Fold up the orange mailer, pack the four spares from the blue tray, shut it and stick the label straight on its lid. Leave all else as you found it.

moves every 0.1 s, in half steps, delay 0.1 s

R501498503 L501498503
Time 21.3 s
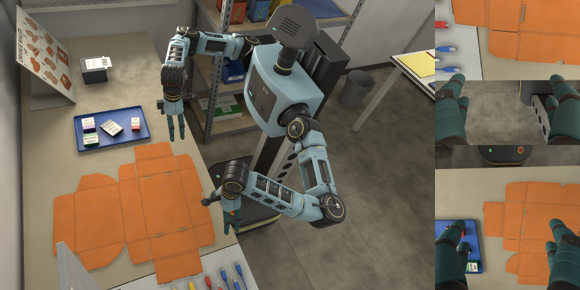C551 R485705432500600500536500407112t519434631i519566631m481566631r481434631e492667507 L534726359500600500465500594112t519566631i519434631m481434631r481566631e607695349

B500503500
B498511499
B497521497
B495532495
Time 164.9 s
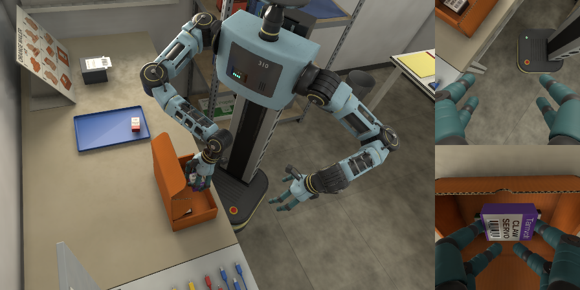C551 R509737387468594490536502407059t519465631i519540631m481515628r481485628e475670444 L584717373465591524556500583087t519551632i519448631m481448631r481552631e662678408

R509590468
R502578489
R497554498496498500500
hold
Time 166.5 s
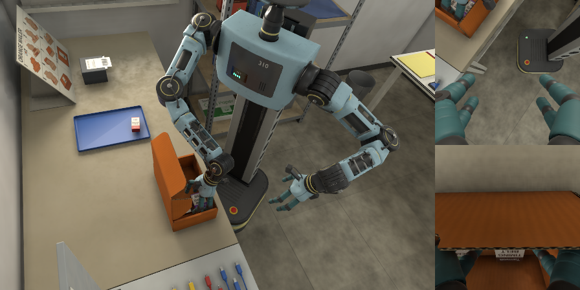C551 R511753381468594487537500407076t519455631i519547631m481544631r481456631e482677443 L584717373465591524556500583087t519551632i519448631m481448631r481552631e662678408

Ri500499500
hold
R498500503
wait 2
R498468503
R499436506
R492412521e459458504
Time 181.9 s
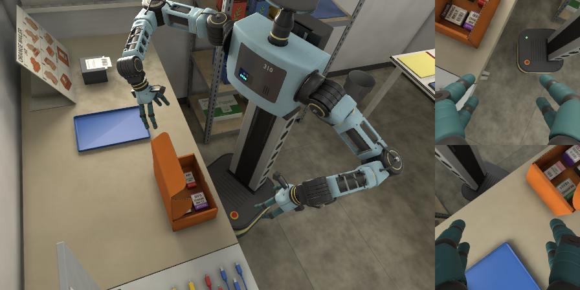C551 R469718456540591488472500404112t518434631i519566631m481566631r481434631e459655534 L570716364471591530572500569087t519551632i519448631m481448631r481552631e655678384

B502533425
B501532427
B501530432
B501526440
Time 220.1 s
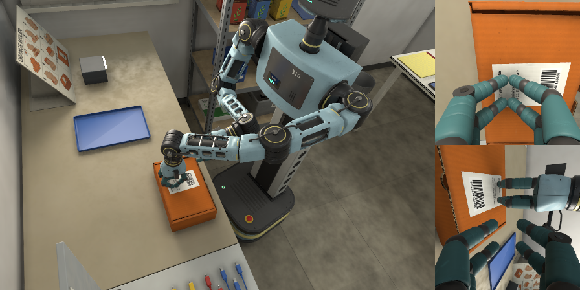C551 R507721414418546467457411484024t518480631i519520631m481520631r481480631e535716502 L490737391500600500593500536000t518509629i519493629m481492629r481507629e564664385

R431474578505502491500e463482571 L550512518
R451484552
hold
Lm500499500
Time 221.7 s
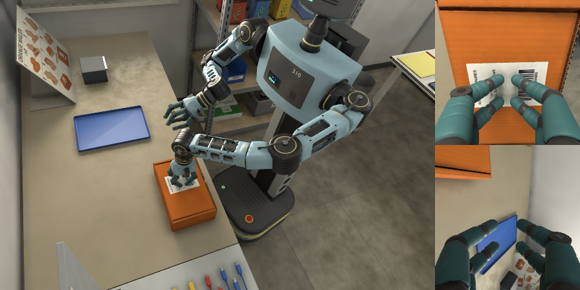C551 R482712441424558470446418479024t518480631i519520631m481520631r481480631e522706530 L498737394500600500593500536009t518512631i519487631m481487631r481512631e570663373

L563502523m500501500
L542518515
L519530507
L506532501
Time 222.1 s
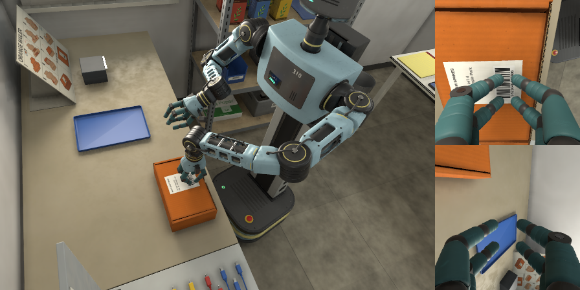C551 R483712442424557470447418479024t518480631i519520631m481520631r481480631e522706530 L506737397499600500593501536009t518513631i519487631m481488631r481513632e574663368

L503524502e496506507
Lm500499500
Li500500501
Lm500499501
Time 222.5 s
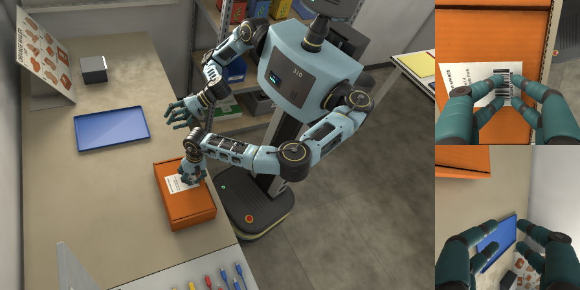C551 R483712442424557470447418479024t518480631i519520631m481520631r481480631e522706530 L506739397499600499593501537009t518512631i519487630m481488630r481513631e574663369

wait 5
R502500501 Lt500501501i500500502m500498502
hold
hold
hold
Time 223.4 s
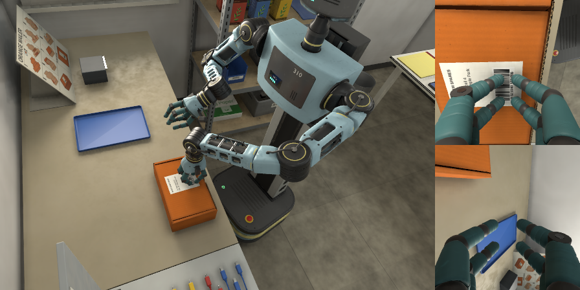C551 R483712442424557470447418479024t518480631i519520631m481520631r481480631e522706530 L506739397499600500593501537008t518513631i519488631m481489631r481513631e574663369

hold
Rt500490500i500510500m500510500r500490500 L503488502i500499501m500497501
Rt500483500i500517500m500517500r500483500 L505458496t500506500i500493501m500491501r500505499
L516440468t500519499i500479500m500477500r500517499
R503496502 L531432435t500526499i500470499m500470499r500528499
L545440408t500524499i500475499m500476499r500525500
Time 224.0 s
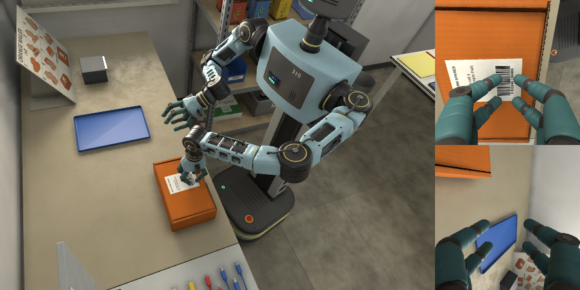C551 R482712442424558470446418479050t518466632i519533632m481532631r481467632e522706530 L506734396499600500593501536021t518519632i519482632m481481632r481517631e575661367

L547446395t500514500m500486499r500517500e560468445
L547450391e565468448
L547452391e561470455
L546450393i500499500
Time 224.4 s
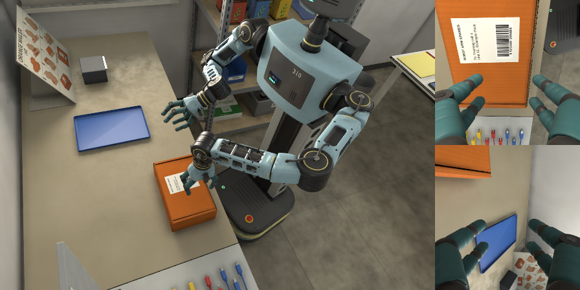C551 R483712442424557470447418479057t518463631i519537631m481537631r481463631e522706530 L513725380499600500593501536068t518542631i519458631m481458631r481541631e585656357

L546450393
L546450393
L545454399
L533466427
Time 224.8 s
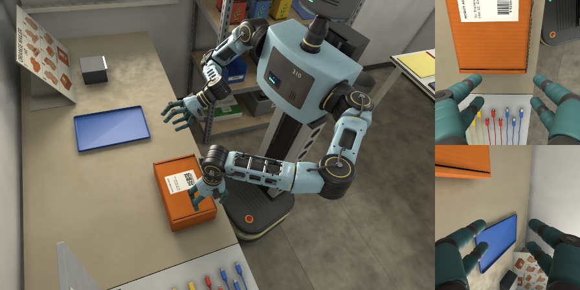C551 R483712442424557470447418479057t518463631i519537631m481537631r481463631e522706530 L520717362499600500593501536069t518543631i519457631m481457631r481542631e596652351

hold
hold
hold
hold
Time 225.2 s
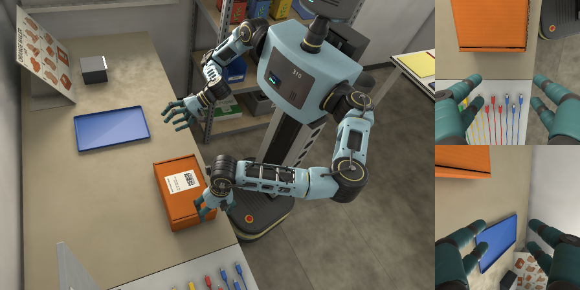C551 R483712442424557470447418479057t518463631i519537631m481537631r481463631e522706530 L524713353499600500593500536069t518543631i519457631m481457631r481542631e601650349

hold
hold
hold
R503498502
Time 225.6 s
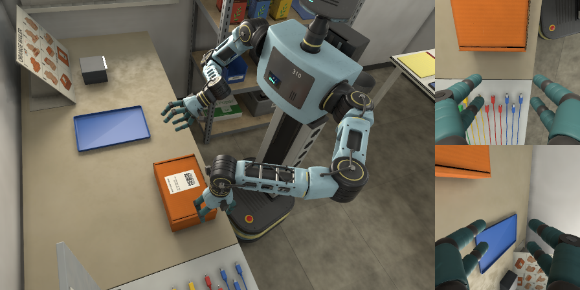C551 R483712442424557470447418479057t518463631i519537631m481537631r481463631e522706530 L524713353500600500593500536069t518543631i519457631m481457631r481542631e600650349

hold
hold
R503500502 L502500501
hold
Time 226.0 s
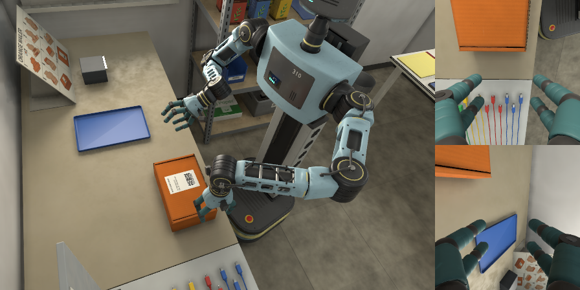C551 R483712442424557470447418479057t518463631i519537631m481537631r481463631e522706530 L524713353500600500593500536069t518543631i519457631m481457631r481542631e600650349

hold
hold
hold
hold
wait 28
done
